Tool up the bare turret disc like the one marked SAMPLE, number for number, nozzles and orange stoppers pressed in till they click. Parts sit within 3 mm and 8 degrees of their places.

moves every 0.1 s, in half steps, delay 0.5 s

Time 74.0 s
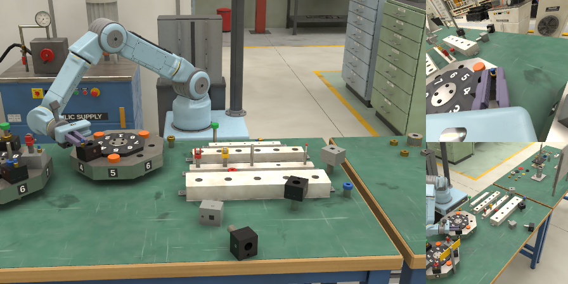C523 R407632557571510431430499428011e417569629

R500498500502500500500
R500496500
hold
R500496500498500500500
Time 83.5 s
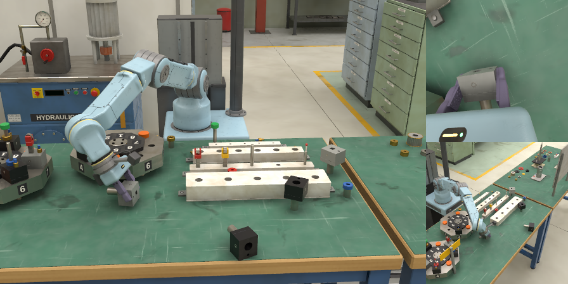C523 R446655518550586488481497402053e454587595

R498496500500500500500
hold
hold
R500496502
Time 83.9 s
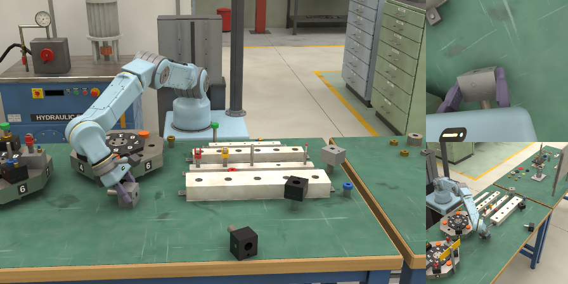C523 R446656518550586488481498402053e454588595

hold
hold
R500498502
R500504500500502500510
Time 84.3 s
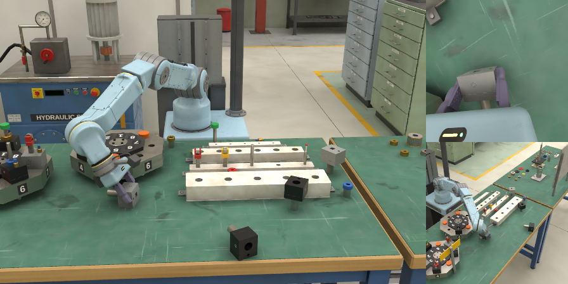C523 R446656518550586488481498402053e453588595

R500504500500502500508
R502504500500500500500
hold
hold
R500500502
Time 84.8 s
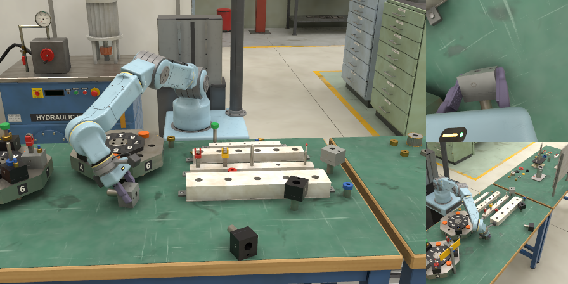C523 R446656518550586488480497402055e454588595

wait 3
R498500498
R499496494
R499480494
R500458498
R502434500501500506500
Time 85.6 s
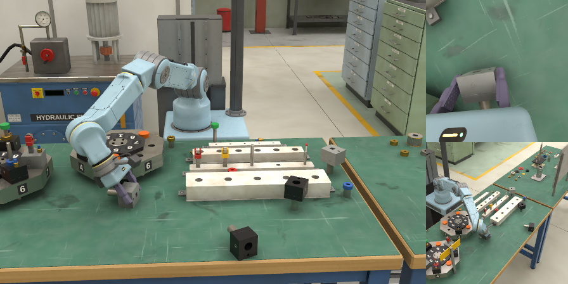C523 R446656518550586488480497402061e454588595

R504424500503500514500
R508454499507498533500
R508492497513500552500
R513512495514500562500
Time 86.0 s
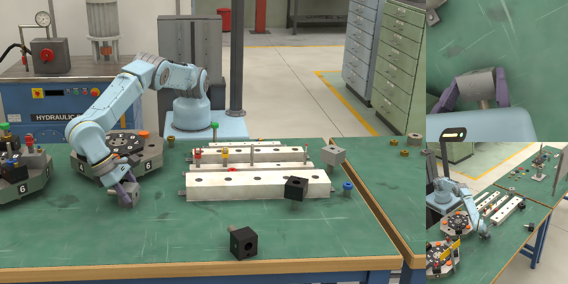C523 R446653517550586488480498402061e454587595

R510512497513500564500
R508510497513500564500
R508512497513500564500
R510510497514500560500
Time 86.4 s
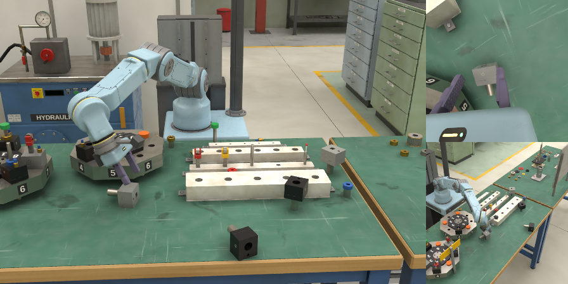C523 R447642517534594492481498402061e463582596

R508508497513500554500
R506510497510500541500
R506510499505500529500
R504512498504500519500
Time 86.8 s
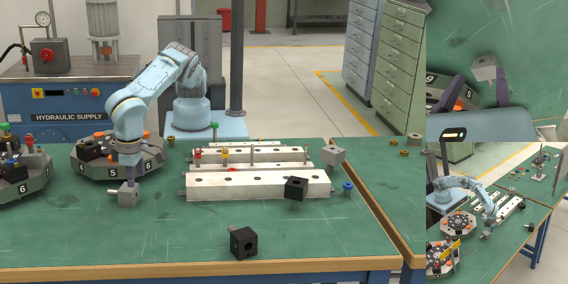C523 R449644516487599502482500402061e481584593

R504512498503500512500
R500508500
hold
hold
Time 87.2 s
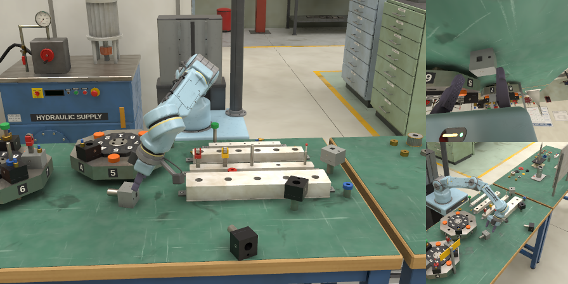C523 R451646516456589509482501402061e491591591

hold
hold
R490518503
R479536506500500502500
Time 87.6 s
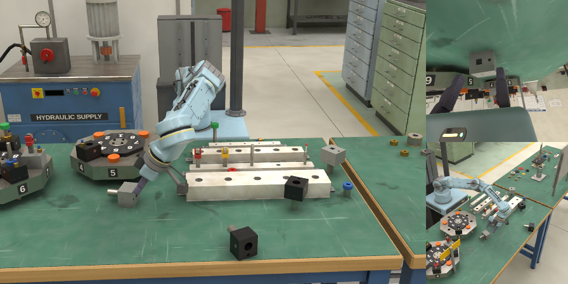C523 R451648516447584510482501402061e494595590

R473544507
R477538506
R479530506
R485522505
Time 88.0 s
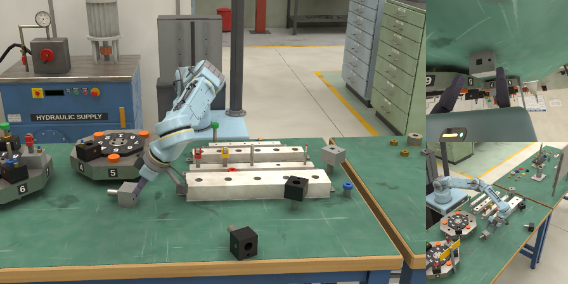C523 R451648516447584510482501402061e494595590

R493514505
R497508508
hold
hold
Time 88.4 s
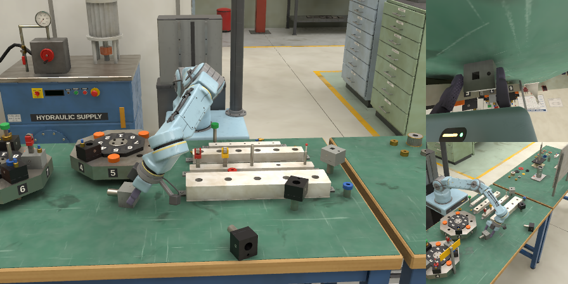C523 R446657517447584510482501402061e494597589

hold
R500500500500500500479
hold
hold
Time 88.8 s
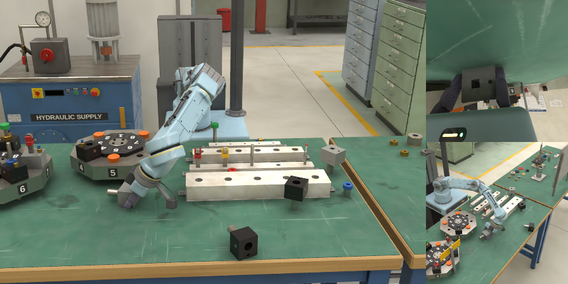C523 R444660518447584510482501402061e494597589

hold
hold
hold
hold
hold
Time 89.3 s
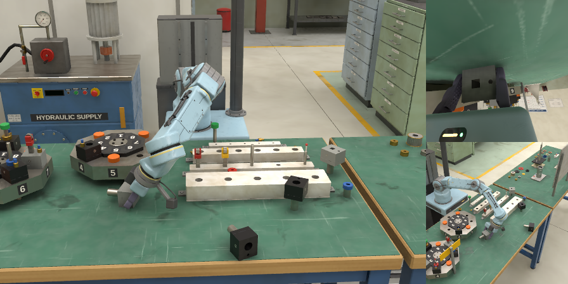C523 R444660518447584510482501402053e494597589

R498480502
R495460506496502500500
R484434518482508498500
R472418535470514497500
R461410550461520492500
R454412556455524487500
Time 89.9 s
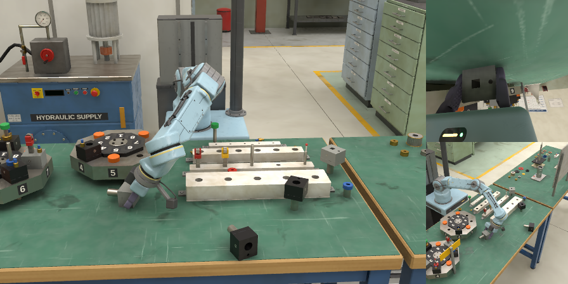C523 R444660518447584510482501402053e494596590

R449412561451528485500
R449410563450528481500
R447410565450528475500
R445416565451528471500
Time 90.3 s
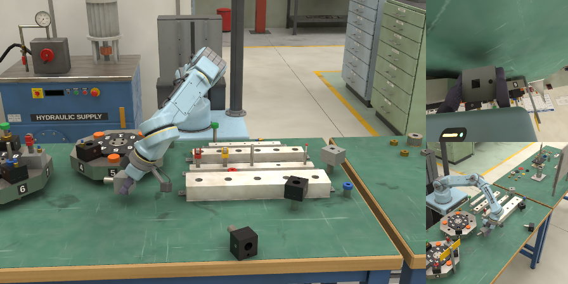C523 R439646523450586499475484405053e496576598

R445426567451528469500
R447440567453526465500
R452462559459522466500e427450581
R461482550467516468500e440470558
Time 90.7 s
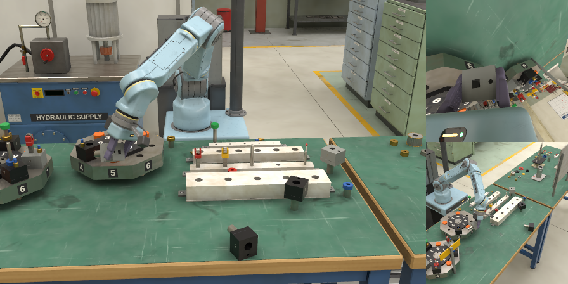C523 R429630535458588477455458422053e493557611

R470496539473514471500e443482548
R465498543473514471500
R463500548473514467500
R463504546473512465500
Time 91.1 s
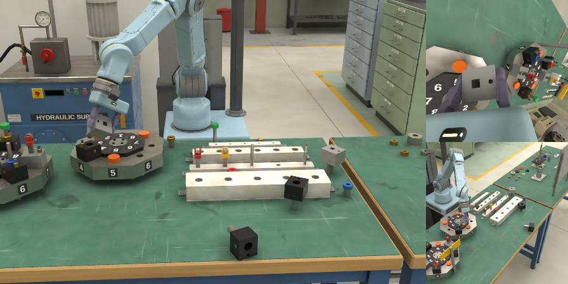C523 R416614550473581449426448457053e474536637

R461508548472512463500
R456518554470514457500
R456528552473512455500
R468534535481506468500
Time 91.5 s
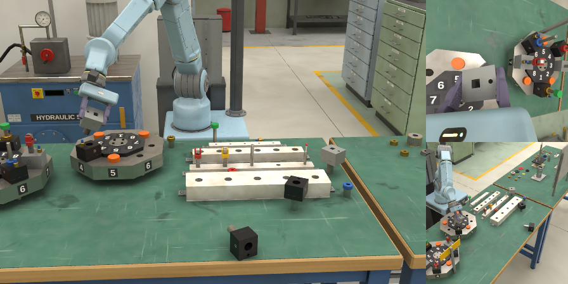C523 R408613560483573434412459477053e462532647

R484536518490504483500
R495528506
R498520504498500496500
hold
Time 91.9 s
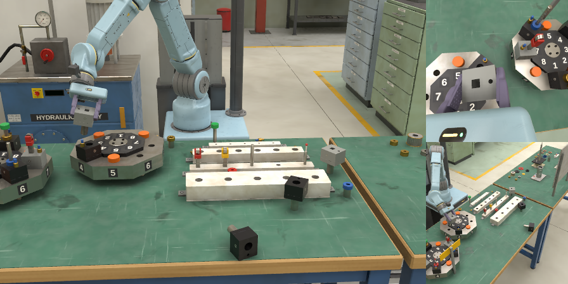C523 R399617571496561421401485494053e450534650

R502500502
hold
hold
hold
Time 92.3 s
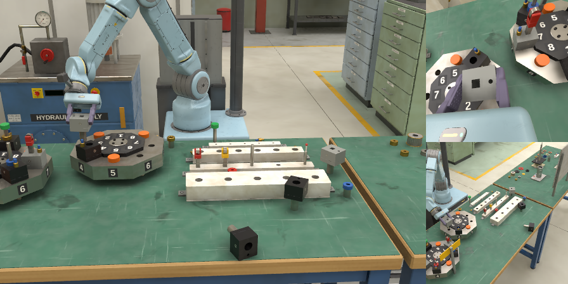C523 R395624575500556417400495497053e445537648

R500496502500500498500
R502500502500498496500
R504504502501498494500
R502506502
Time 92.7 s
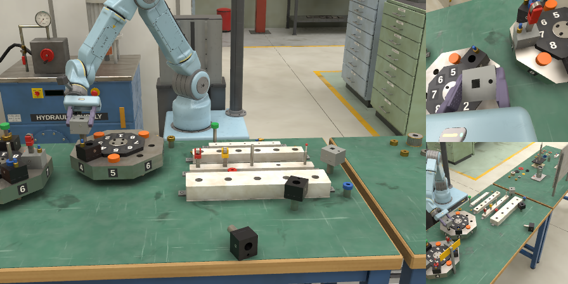C523 R395625575501555417400496497053e444538648

R500506502
R500508502
R502508500
R502506502
R500508502
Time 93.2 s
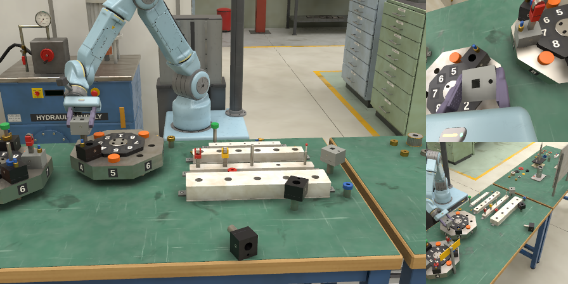C523 R395626575502556417400498496053e443538647

R500508502
R498510502
R498508502
R498508502
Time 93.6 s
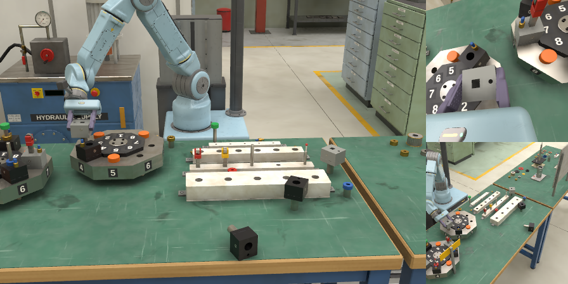C523 R395629575502555417400498496053e442539646

R498508502
R498506502
R496508502
R496508502
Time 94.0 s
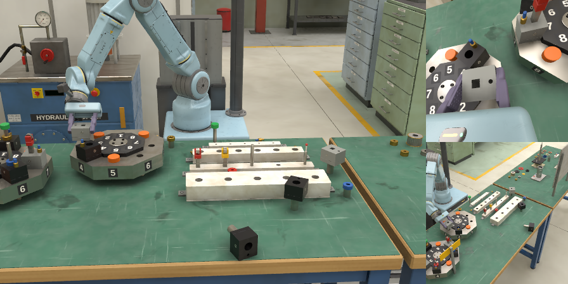C523 R396631575503555417400499496053e440540645

R496508502
R498506502
R498506502
R496508502
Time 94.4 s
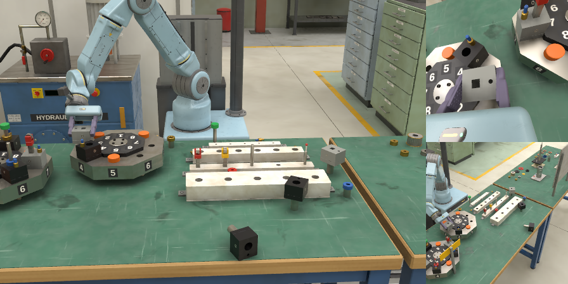C523 R396634575503556417400499495053e439542644

R496508502
R496506502
R496504502
R496504502
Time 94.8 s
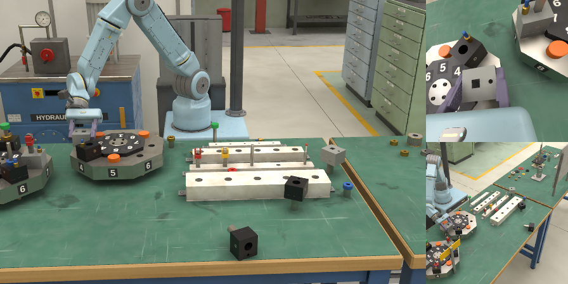C523 R396636575503556417400499496053e438543643

R496504502
R498506502
R498508502
R500498502500500498500
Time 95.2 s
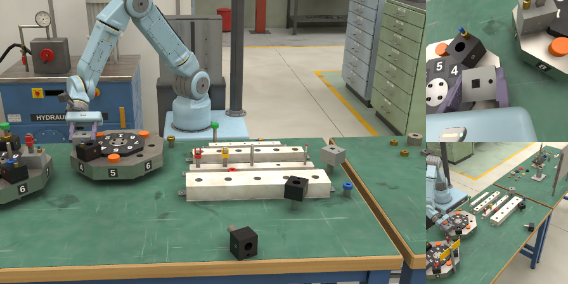C523 R396638575503556417400499495053e437544642

R498498502500500500500
hold
hold
hold
hold
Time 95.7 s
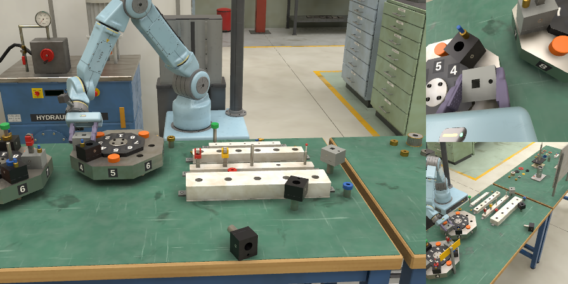C523 R396639575504555417400500496053e436544642

R498498502502500502500
R498504500502500504510
R498504500502500504508
hold
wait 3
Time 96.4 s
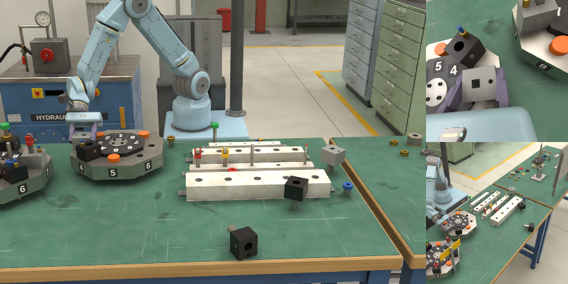C523 R396639575504555417400500496053e437544642

R498500500
R496496500
R496478502
R502458502
R524444504506496505500
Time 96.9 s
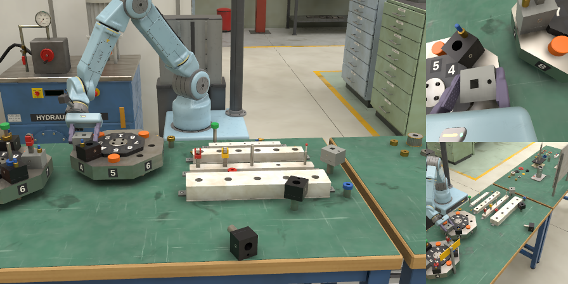C523 R395639575503556417400498496061e437544641

R549448509515492510460
R585474519525488515500
R610508525534484520500
R620524527538480520500
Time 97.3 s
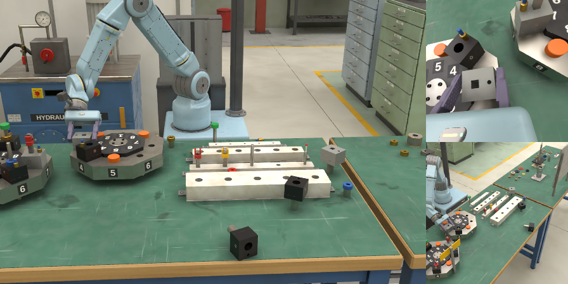C523 R395636575503556417400498496061e437543642

R622526529538478520500
R616526530536478518500
R610524527535478514500
R598522524531480511500
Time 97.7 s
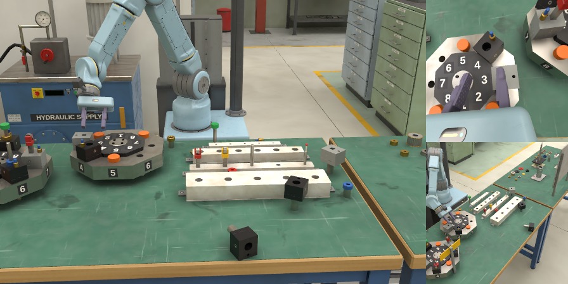C523 R408628578503567426401491488039e450535649

R588520521527482509500
R582520521527484509500
R584520523529482507500e541500494
R590522523529480507500e531502491
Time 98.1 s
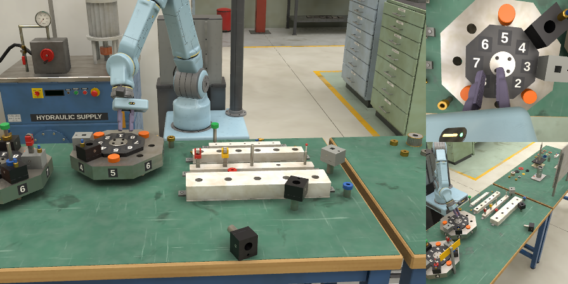C523 R434633585502585447407482468021e465529655

R594528524529478507500e532506483
R594538524530478505500e538512468
R584542521528482503500e540518460
R565536515522486502500
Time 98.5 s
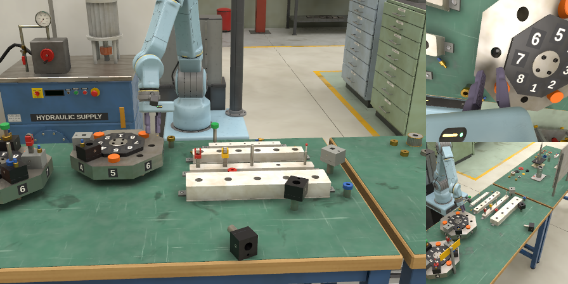C523 R456638590502595469415485449021e478528655

R547528511514488501500
R527520507508492501500
R517514506506496499500
hold
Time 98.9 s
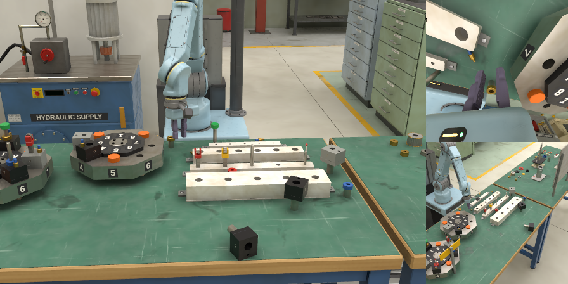C523 R476646595501600490425494435021e486530649

hold
hold
hold
hold
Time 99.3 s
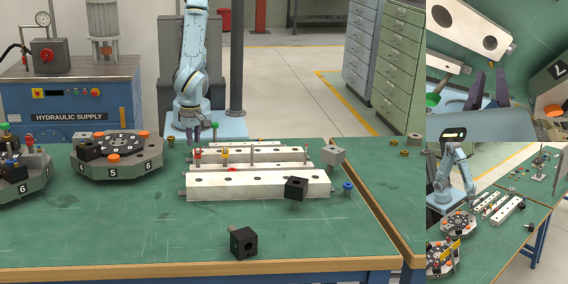C523 R484651597500600499429499429021e490532644

R500522500500502502500
R500544498
R500542498502502502500
R500528500
R504516502
R506510505
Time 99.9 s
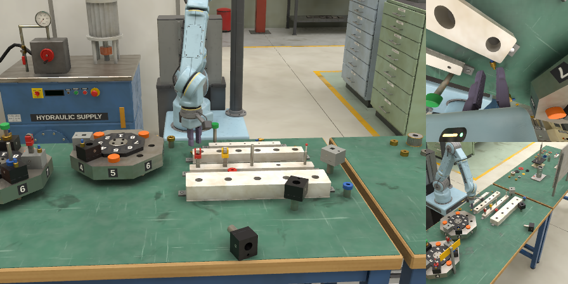C523 R484651597501600499429500430021e490532644

hold
R504506504500500500479
R504506504
hold
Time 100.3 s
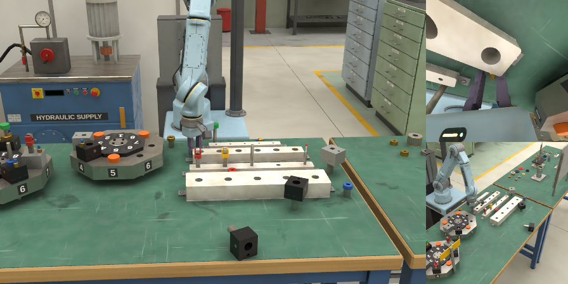C523 R484659597499600500428499431021e492536637

hold
hold
hold
hold
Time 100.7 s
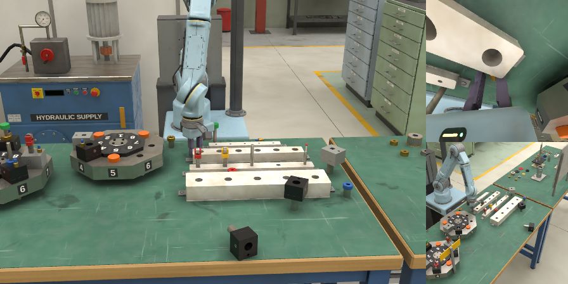C523 R484659597499600498428498431017e492536637

hold
R502488502
R500468504
R492440499498500498500
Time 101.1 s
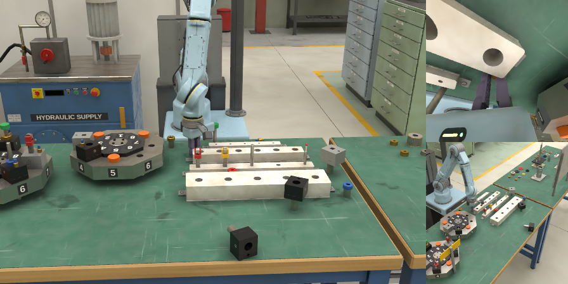C523 R485659597499600498428498431011e492536637

R482426496493500493500
R463442492485502486500
R445466486480502480500e455484531
R437476483476500477500e458490520
R439478484474500479500e454492517
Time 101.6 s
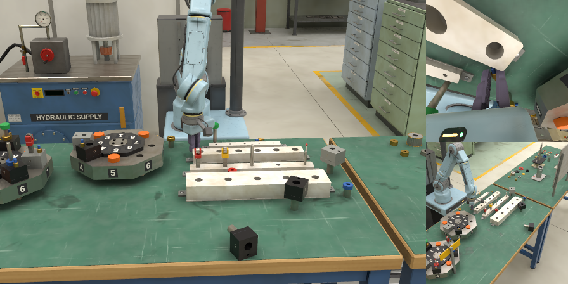C523 R484654597500600499428499431011e492535640

R439478486474500479500
R441482486476500479500
R439480484476500479500
R428478480472500475500
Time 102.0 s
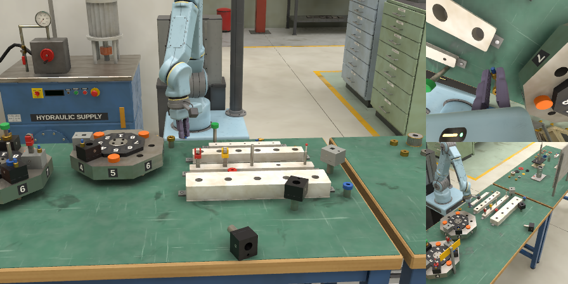C523 R473642595513598484427499432011e482529652

R418476479467500470500
R408474478461500468500
R396474477457500465500
R390474477458500463500
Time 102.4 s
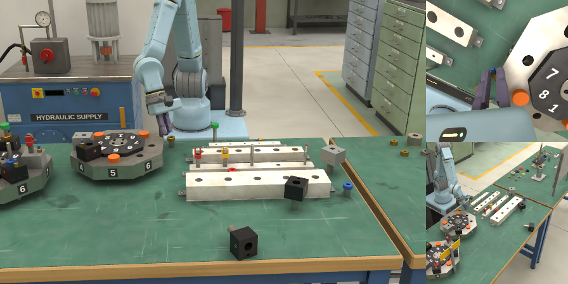C523 R460638591528590467426498433011e471528654

R386472476456500461500
R386470476456498461500
R388472478456498461500
R393476481460500464500
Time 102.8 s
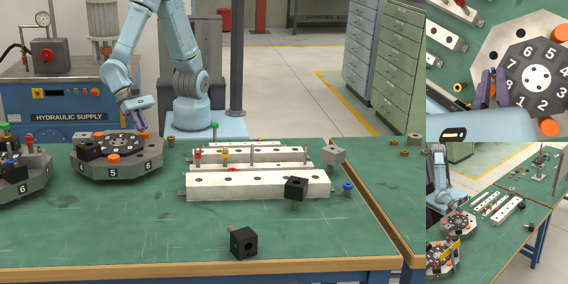C523 R440632587547568444425498434011e454533650

R401478482463500466500
R427492486471498473500
R457516491482498484500
R482526496493500493500
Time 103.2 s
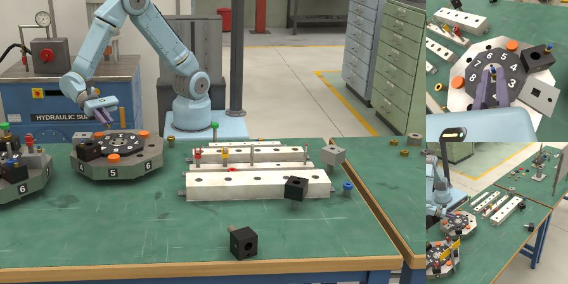C523 R417626582561536429425497434011e434543646

R496524498498500498500
R500516500
hold
hold
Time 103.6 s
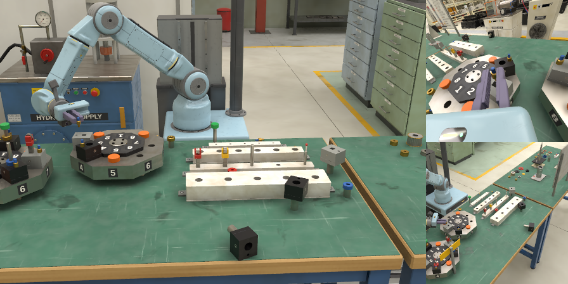C523 R397624579565501424424498435011e410562648

hold
hold
hold
hold
